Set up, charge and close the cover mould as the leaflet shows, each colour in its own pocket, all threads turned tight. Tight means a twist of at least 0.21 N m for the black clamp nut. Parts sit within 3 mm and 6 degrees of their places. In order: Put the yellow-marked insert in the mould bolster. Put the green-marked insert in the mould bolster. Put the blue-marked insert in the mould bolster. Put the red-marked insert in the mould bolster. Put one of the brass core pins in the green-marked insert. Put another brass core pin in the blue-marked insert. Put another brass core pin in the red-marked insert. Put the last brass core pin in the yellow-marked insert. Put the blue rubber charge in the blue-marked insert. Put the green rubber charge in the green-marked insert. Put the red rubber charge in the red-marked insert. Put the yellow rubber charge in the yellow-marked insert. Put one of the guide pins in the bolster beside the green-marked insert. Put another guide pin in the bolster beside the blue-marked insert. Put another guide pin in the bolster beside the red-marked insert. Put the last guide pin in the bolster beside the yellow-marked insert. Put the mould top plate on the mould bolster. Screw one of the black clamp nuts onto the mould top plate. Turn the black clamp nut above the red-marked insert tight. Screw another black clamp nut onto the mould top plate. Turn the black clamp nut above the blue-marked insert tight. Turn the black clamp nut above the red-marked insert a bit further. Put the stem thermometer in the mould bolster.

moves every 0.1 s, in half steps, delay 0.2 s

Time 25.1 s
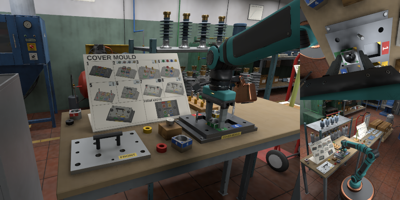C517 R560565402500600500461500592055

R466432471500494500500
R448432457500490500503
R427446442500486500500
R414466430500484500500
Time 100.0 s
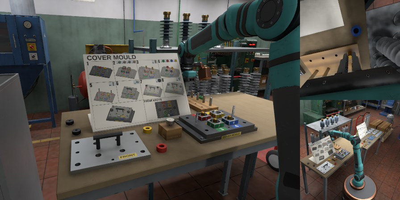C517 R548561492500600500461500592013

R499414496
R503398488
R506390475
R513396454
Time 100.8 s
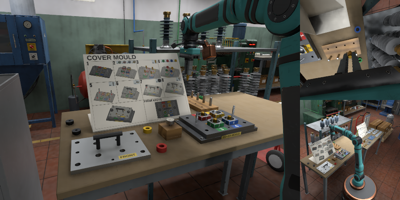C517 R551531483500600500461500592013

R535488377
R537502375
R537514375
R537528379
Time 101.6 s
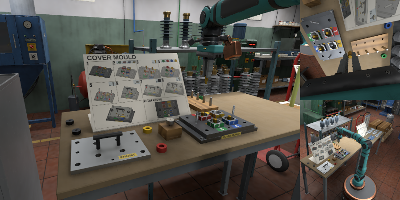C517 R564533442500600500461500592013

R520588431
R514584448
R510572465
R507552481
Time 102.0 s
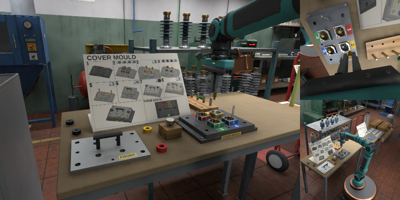C517 R568547428500600500461500592013

R504534493
R501516496
hold
hold
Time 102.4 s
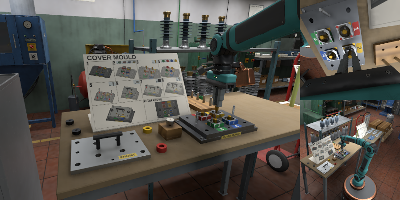C517 R569557425500600500461500592013

R500498498
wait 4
R500500498
R500502498
R500506498
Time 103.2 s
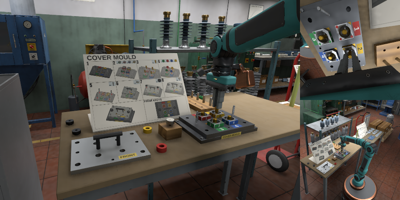C517 R569557425500600500461500592013

R500506498
R500508498
R500508498
R500510498
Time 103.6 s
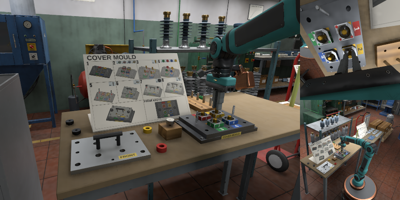C517 R569559425500600500461500592013

R500510498
R500510498
R500508498
hold
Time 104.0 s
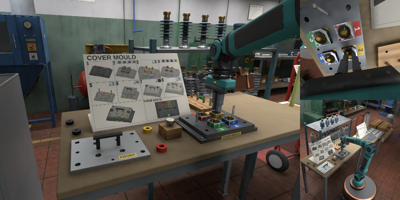C517 R569561424500600500461500592013

hold
R500500498
hold
hold
R500500498500500500511
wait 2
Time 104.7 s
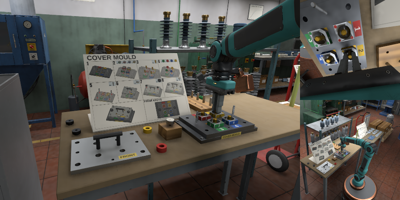C517 R569562424500600500461500592016

hold
R502492499
R502482500
R505468514500504502500
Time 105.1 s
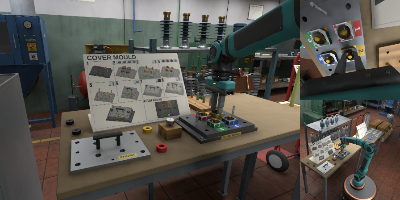C517 R569562425500600500461500592024

R509456531499510504500
R510452556499518506504
R506452581496524509500
R496460604497530512507
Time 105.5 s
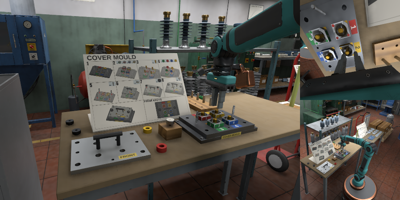C517 R570555429498600499466500594026

R485472618497532514500
R469482622499534514506
R457490621498534516500
R447496619498536516504
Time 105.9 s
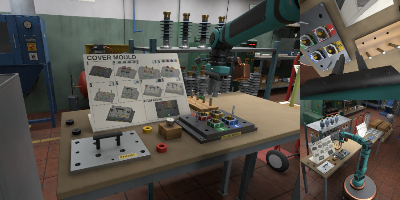C517 R568550449490600498484500599039

R440502615500536516500
R433508612503536515500
R426512606503536515500
R418520598503536515500
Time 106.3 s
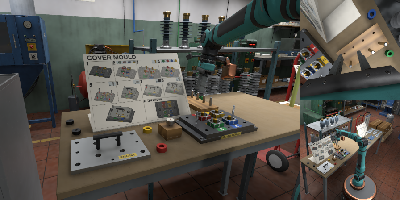C517 R558550470481598501506500600043

R411528590505536515500
R410538576505534515500
R412546560507530514500
R423550539506526512500
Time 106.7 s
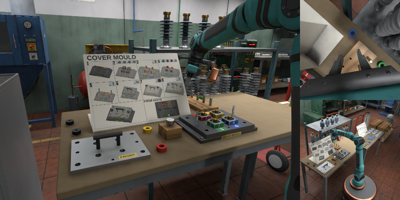C517 R543555487473596507528500596043

R440550521506520510500
R461542507503514507500
R482530500
R492516498
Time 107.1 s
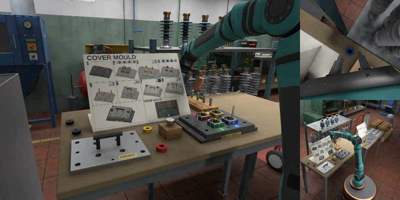C517 R532564493469594513540500592043

R497506497502500500500
hold
hold
hold
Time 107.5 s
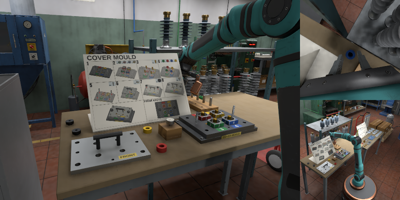C517 R531567493469594514541500591043

hold
R500504498
R500512498
R500520498
R499520498
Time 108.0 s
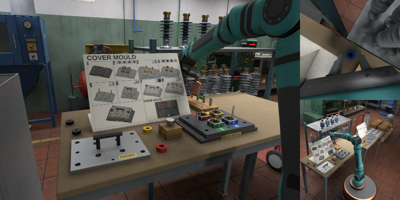C517 R531568493469594514541500591043

R499514498
hold
R500500498
hold
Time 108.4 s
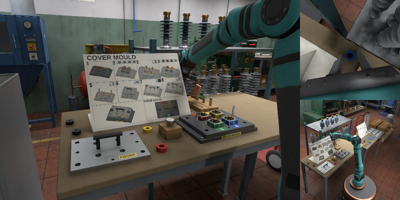C517 R531571493469594514541500591043

R500498498500500500484
hold
hold
hold
R500492498
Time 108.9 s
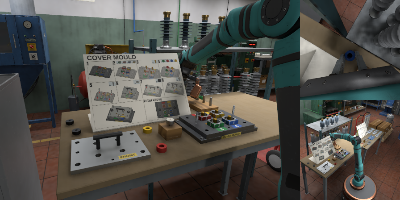C517 R531571493469594514541500591031

R500482498500500500496
R505466495
R514450493500502500500
R530438485500506500500
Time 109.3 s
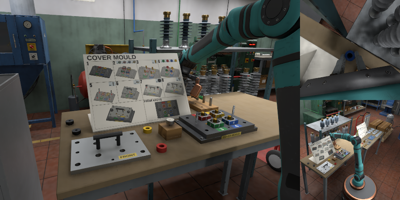C517 R531569493469594514541500591029

R552432473500512500500
R570436455500516500500
R582446437500518500500
R587458420500520500500
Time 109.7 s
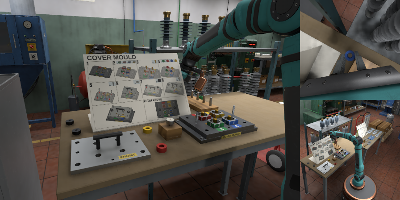C517 R539558489470594516547500588029

R585470407500522498500
R579476397500522498500
R575480392500522498500
R569482389500522500500
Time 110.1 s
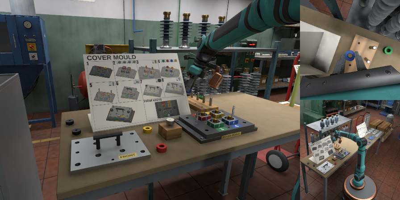C517 R554553474472594520557500582029

R566486386500522500500
R562488383498522500500
R559490380499522498500
R553492379499522498500
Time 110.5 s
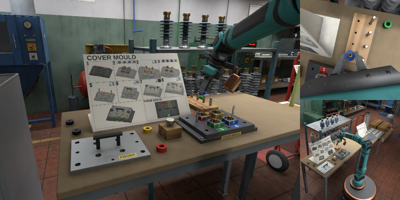C517 R566550455474594524568500573029

R548494376500522498500
R540496374500522500500
R530498371500522500500
R520506379498520500500
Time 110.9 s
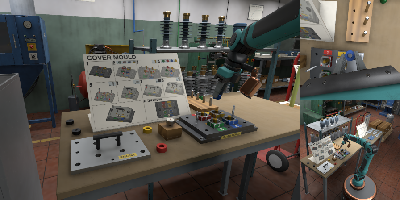C517 R574549433478594527577500563029

R508514389498518500500
R500522412498514500500
R493526435498512500500
R495524462
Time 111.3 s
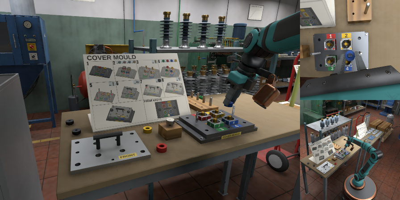C517 R576552414481594529584500554029

R496520481
hold
R500504498500500500500
hold
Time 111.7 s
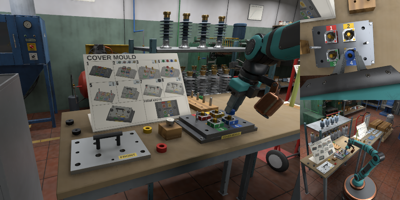C517 R576556409483594529586500551029

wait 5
R502500500
hold
hold
hold
hold
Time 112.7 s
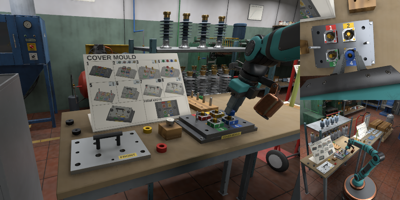C517 R576556409483594529586500551029

R500502498
R500504500
R500508500
R500510500
R500510498
R500510498
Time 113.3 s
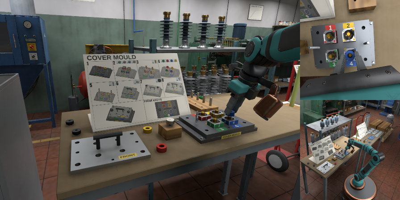C517 R576557409483594529586500551029

R500510498
R502514499
R502512499
R502510499
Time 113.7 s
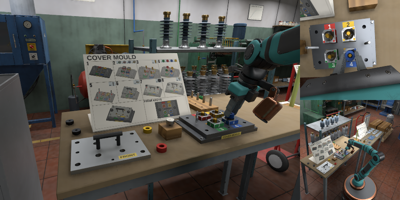C517 R575559409483594529586500551029

hold
hold
hold
R500500500500500500512
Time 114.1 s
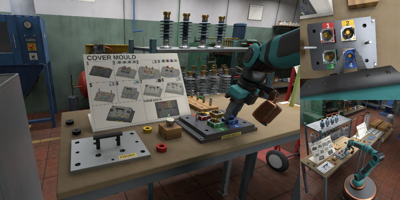C517 R576561409483594529586500551030

hold
hold
R500498498
R500496498
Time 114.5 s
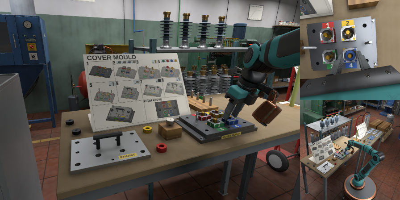C517 R576561409483594529586500551042

R500486498
R501474502
R503458515
R502448535502498500500
R500450564
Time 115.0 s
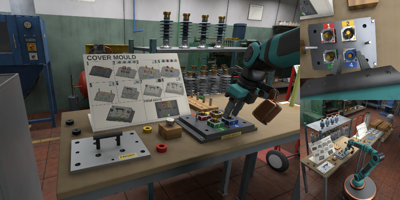C517 R576559409483594529586500551042

R499458590502496500500
R500474613501496502500
R501486628503496503503
R502496634503496503500
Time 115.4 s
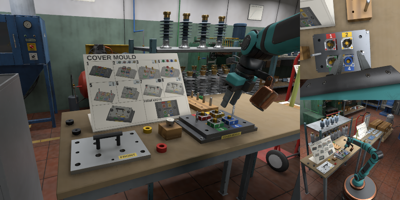C517 R575551421482594530585500553042

R501500636504496501500
R502504634504494501500
R502506634504494501500
R502508634503496503500
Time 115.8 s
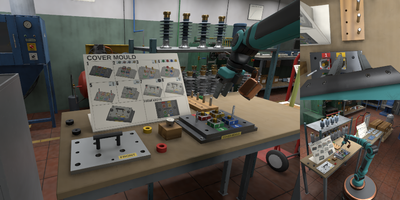C517 R575550445480593530584500555045

R500508633503496503500
R500510633503496503500
R500514633504494501500
R500520633504496501500
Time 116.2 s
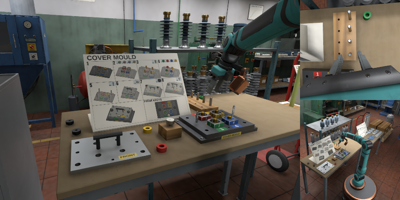C517 R576552469478593530582501558045

R499524629506496501500
R499534619506496501500
R498542604503496503500
R500546580
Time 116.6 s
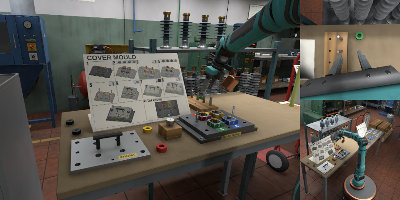C517 R576556493476592531580500560045

R499546555502498500500
R499534529
R500522510
R500508500502500500500
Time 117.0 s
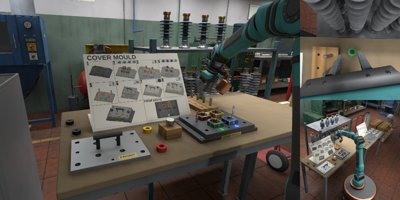C517 R575564507475592531579500562045

R500502498
hold
hold
hold
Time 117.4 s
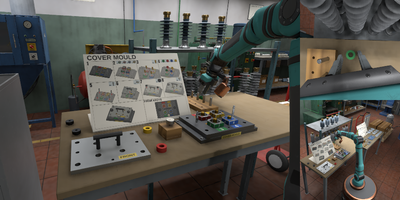C517 R575567508475591532579500562045

hold
hold
hold
R499496496
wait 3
R500504498
R500512498
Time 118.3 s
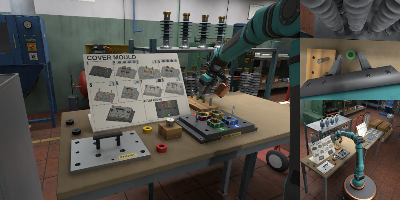C517 R575567507475591532579500562045

R500518498
R500520498
R499514498
hold
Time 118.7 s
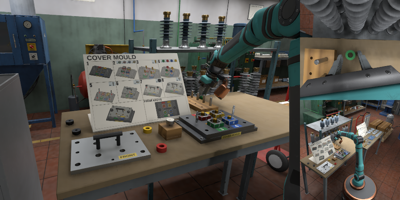C517 R575569508475591532579500562045

hold
hold
R500496498500500500482
hold
hold
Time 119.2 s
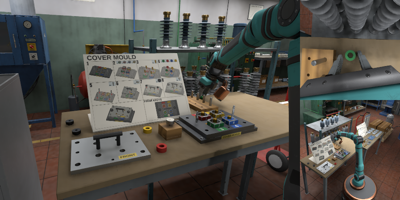C517 R575571508475591532579500562045

hold
R500492498
R500484498500500500497
R499466496500500500497
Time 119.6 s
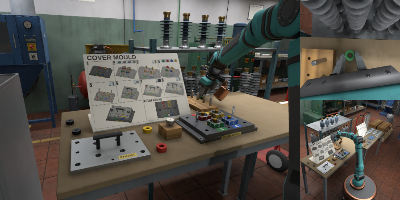C517 R575571508475591532579500562030

R498446491
R497430479
R495420462
R492424439
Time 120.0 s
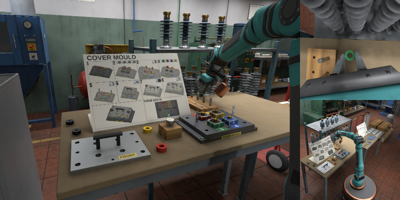C517 R575563507475591532579500562029

R488440413
R484458394
R481472380
R480480374
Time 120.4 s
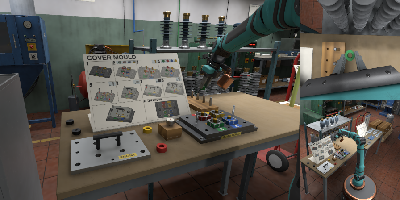C517 R573553493475591532579500562029

R481486370
R483488371
R483490371
R483492371
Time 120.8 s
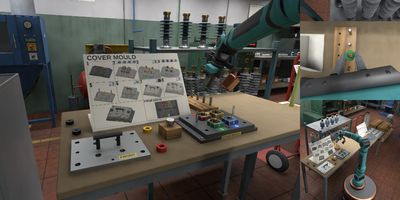C517 R570550471475591532579500562029

R481492370
R481494370
R481494370
R481496370
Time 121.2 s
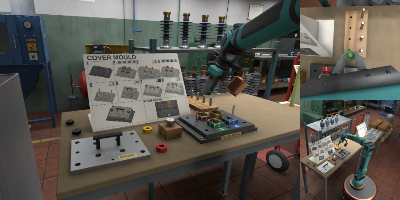C517 R567549449475591532579500562029

R481498370
R483500373
R483502373
R483508379
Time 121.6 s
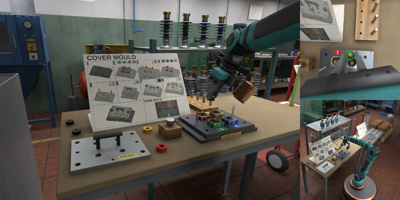C517 R563549426475591532579500562029

R485516390
R489522413
R492526439
R497526462
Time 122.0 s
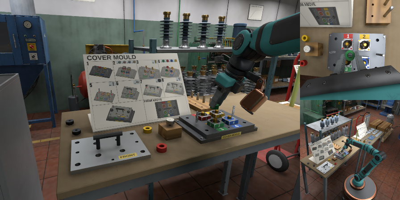C517 R561552407475591532579499562029

R498520481
R499512494
hold
hold
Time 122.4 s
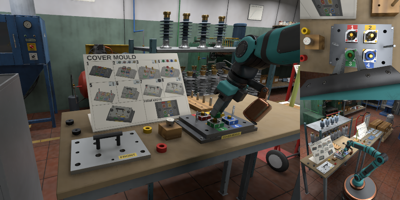C517 R560555402475591532579500562029

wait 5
R502500500
hold
hold
hold
hold
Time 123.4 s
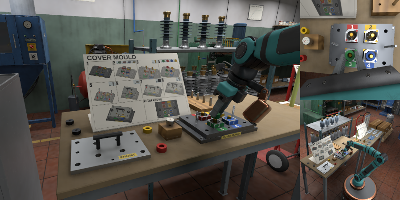C517 R560556402475591532579500562029

R502500499
R502504499
R500508498
R500510498
R500510498
R502510499
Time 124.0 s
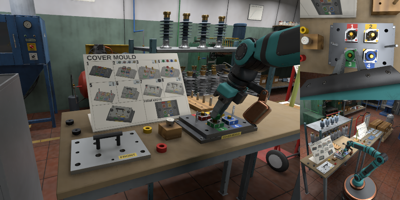C517 R560557402475591532579500562029

R502510499
R500510500
R500510500
R500510500
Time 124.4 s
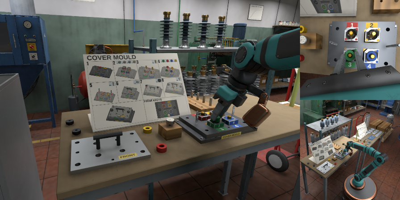C517 R560559402475591532579500562029

hold
hold
hold
R502498499500500500512
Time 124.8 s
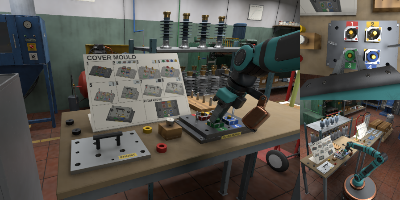C517 R560561402475591532579500562031

hold
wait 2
R500498500
R497488497500498500500
R491476494499496498500
